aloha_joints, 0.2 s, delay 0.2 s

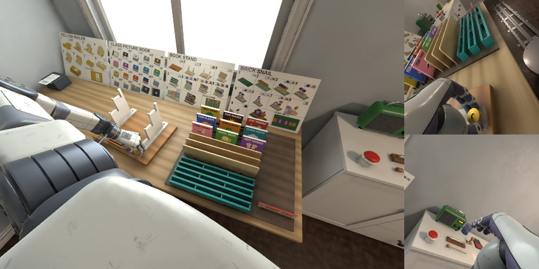R joints -29 64 31 130 36 -43 38, 501 -405 377, 53 0 -85, 85 0 53, 96, tips 15 -12 123, 21 106 124, 4 106 125, -13 107 122, -28 104 102. L joints -25 87 -36 75 -8 43 46, 263 560 49, 1 0 -100, -56 83 -1, 18, tips 17 -29 124, 23 -61 125, 7 -62 124, -10 -40 59, -21 -40 53. Torso joints 807. Base. Head 37 52. Camera 110 44 751, 49 36 -79, 60 -80 0
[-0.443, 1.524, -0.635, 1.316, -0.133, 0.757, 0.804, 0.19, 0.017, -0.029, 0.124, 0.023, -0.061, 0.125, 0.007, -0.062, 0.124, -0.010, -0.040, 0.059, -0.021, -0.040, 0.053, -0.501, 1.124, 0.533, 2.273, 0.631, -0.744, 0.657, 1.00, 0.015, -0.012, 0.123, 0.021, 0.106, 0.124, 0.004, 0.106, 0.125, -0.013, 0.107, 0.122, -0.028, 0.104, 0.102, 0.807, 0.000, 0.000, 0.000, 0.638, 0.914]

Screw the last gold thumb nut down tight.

[-0.277, 1.441, -0.626, 1.223, -0.531, 0.974, 0.843, 0.03, 0.017, -0.059, 0.111, 0.021, -0.047, 0.119, 0.006, -0.049, 0.118, -0.011, -0.042, 0.057, -0.021, -0.041, 0.052, -0.499, 1.125, 0.530, 2.272, 0.630, -0.744, 0.658, 1.00, 0.015, -0.012, 0.123, 0.021, 0.106, 0.124, 0.004, 0.106, 0.125, -0.013, 0.107, 0.122, -0.028, 0.104, 0.102, 0.807, 0.000, 0.000, 0.000, 0.637, 0.914]
